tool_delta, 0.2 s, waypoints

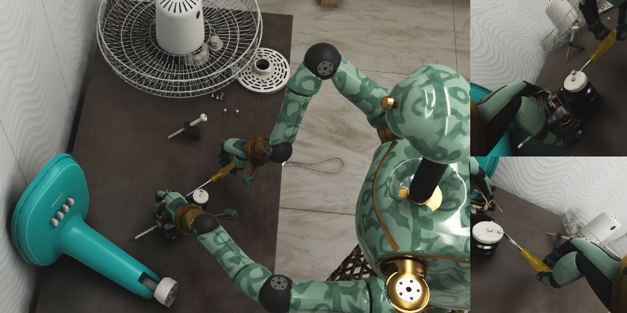R 32 1563 883, -15 99 -7, -66 -5 75, 10, tips 12 26 104, 17 49 106, 3 49 105. L -88 1567 762, -12 99 12, 61 17 -78, 71, tips 3 1 103, 19 -84 106, 4 -81 105. Camera 1615, 3 86 50, 100 -3 0

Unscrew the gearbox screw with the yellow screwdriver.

R498500500511501502490t503517494i500487495m500495497 L501501504501500501485t511452490i498531502m500517499
